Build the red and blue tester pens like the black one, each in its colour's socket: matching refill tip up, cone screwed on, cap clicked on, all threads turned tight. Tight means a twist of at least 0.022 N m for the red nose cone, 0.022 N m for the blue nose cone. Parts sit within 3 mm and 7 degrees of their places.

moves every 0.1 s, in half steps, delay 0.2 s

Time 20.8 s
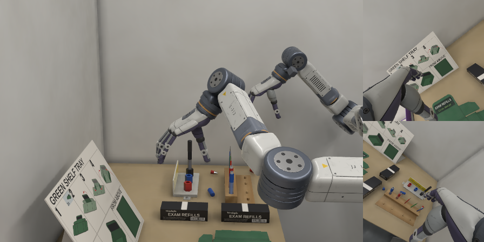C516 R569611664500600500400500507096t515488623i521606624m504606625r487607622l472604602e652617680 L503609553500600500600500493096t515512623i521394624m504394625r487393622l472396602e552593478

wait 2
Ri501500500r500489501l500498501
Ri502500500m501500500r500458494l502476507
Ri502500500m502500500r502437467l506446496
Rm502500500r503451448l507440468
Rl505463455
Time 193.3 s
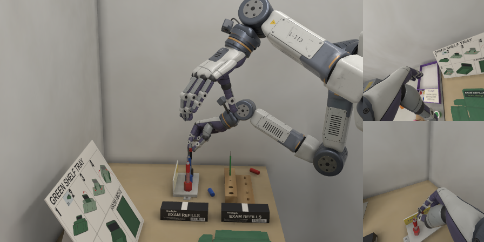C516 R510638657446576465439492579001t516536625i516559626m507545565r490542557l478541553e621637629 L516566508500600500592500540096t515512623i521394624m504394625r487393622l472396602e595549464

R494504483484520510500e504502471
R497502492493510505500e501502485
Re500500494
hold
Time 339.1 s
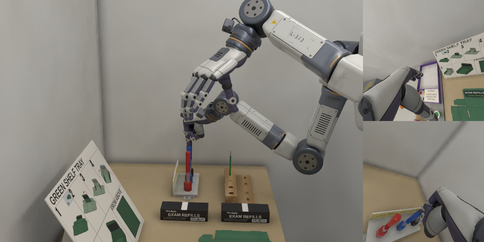C516 R508637668483598514427478564000t521544580i517549625m506544575r490540566l478539560e603635628 L517566507500600500592500540096t515512623i521394624m504394625r487393622l472396602e595549464

R501534502e518500521
R503534501e516502515
R501534502498500494500e513502508
hold
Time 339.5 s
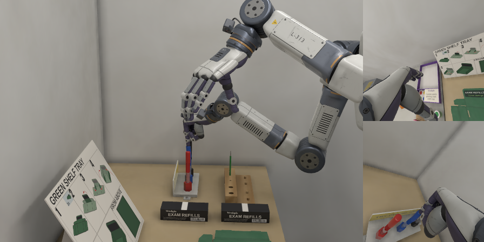C516 R507637668482597514427477564000t521544580i517549625m506544575r490540566l478539560e605635631 L517566507500600500592500540096t515512623i521394624m504394625r487393622l472396602e595549464

hold
hold
hold
R501528502
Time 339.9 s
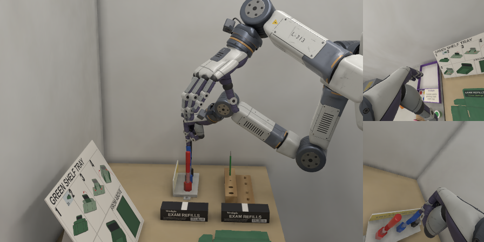C516 R507638668481597515427476564000t521544580i517549625m506544575r490540566l478539560e606635632 L517566507500600500592500540096t515512623i521394624m504394625r487393622l472396602e595549464

R501520502
R501502502
R501484496
R497474473i500499499
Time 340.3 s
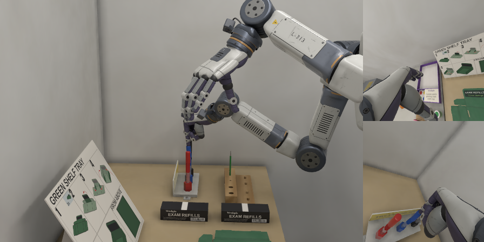C516 R507637668482597515427477564000t521544580i517549625m506544575r490540566l478539560e606635632 L517566507500600500592500540096t515512623i521394624m504394625r487393622l472396602e595549464

R496472448
R495482427
R496494425
R494508441e503502490
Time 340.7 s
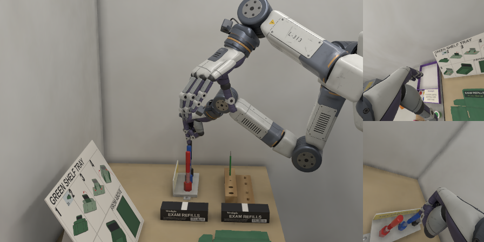C516 R507634664484598514426479564000t521544580i518545624m506544575r490540566l478539560e603635631 L516566508500600500592500540096t515512623i521394624m504394625r487393622l472396602e595549464

R495520463e512500517
R500524487e515500524
R501522497e512500510
R502516499
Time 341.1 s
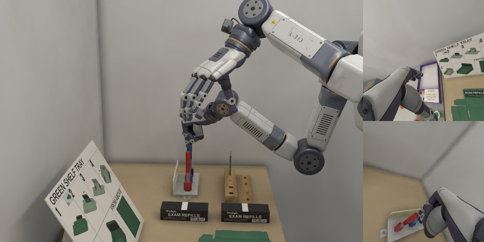C516 R506634652484598514426479564000t521544580i518545624m506544575r490540566l478539560e603635628 L516566507500600500592500540096t515512623i521394624m504394625r487393622l472396602e595549464

R499514498
R499516498
R500522500i500501500
R501526502
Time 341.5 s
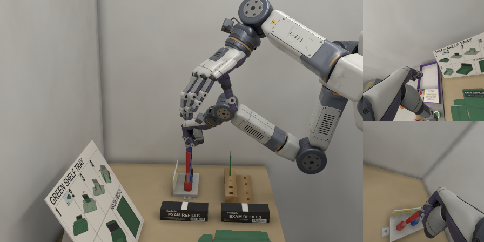C516 R506637652484598514427479564000t521544580i518545624m506544575r490540566l478539560e605635629 L516566508500600500592500540096t515512623i521394624m504394625r487393622l472396602e595549464

R501530502
R501532502
R500534500
hold
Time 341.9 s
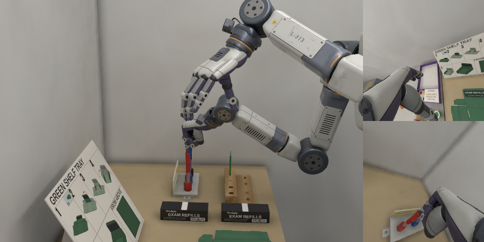C516 R506638652482597514427477564000t521544580i518545623m506544575r490540566l478539560e606635629 L517566507500600500592500540096t515512623i521394624m504394625r487393622l472396602e595549464

Ri499502501
Ri499503501
Ri499503501
Ri499505501
